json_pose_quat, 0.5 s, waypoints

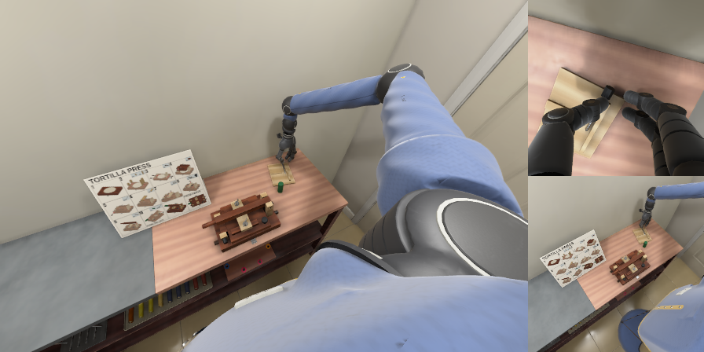R 766 -571 922, -1 0 -100, 10 -100 0, 23, tips 0 -24 176, 15 22 178, -15 22 178. Base. Head -30 49. Camera 125 -48 1702, 57 -32 -76, -50 -87 0
{"arm": {"position": [0.766, -0.571, 0.922], "rotation": [0.000, 0.999, 0.048, -0.005], "gripper": 0.023, "thumb": [0.000, -0.024, 0.176], "index": [0.015, 0.022, 0.178], "middle": [-0.015, 0.022, 0.178]}, "base": [0.000, 0.000, 0.000], "head": [-0.520, 0.850]}

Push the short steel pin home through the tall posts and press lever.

{"arm": {"position": [0.781, -0.566, 0.928], "rotation": [0.013, 0.998, 0.047, 0.030], "thumb": [0.000, -0.023, 0.176], "index": [0.015, 0.022, 0.179]}}
